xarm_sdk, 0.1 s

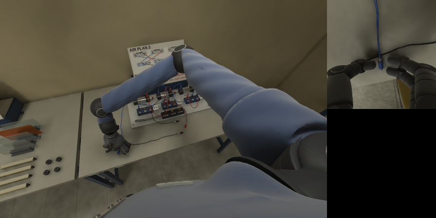R 485 162 2, -14 7 -99, -39 -92 -1, 25, tips 0 -24 159, 15 23 160, -15 23 160. Base. Head -16 53. Camera 129 -23 829, 57 -17 -80, -28 -96 0
arm.set_servo_cartesian([484.9, 162.5, 2.1, -179.3, 9.0, -22.5])
arm.set_gripper_position(139)
arm.move_thumb(0.0, -24.5, 158.9)
arm.move_index(15.2, 23.1, 160.3)
arm.move_middle(-15.2, 22.9, 160.2)
base.move(0.0, 0.0, 0.0)
head.move(-16.5, 53.2)

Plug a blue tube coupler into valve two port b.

arm.set_servo_cartesian([485.2, 162.8, -2.8, -179.3, 8.9, -22.7])
arm.set_gripper_position(140)
arm.move_thumb(0.0, -24.5, 159.0)
arm.move_index(15.2, 23.9, 160.0)
arm.move_middle(-15.2, 23.4, 160.3)
base.move(0.1, 0.1, 0.0)
head.move(-16.4, 53.2)
